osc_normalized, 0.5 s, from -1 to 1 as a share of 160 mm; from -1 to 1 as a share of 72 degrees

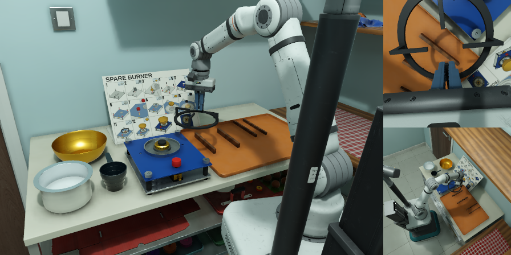R 583 191 183, 0 -1 -100, 50 87 -1, 5. Base. Camera -451 436 585, 89 -18 -42, -19 -98 3

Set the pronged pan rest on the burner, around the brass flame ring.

[-0.348, 0.630, -0.014, 0.000, 0.000, 0.000, 1.00, 0.000, 0.000, 0.000]
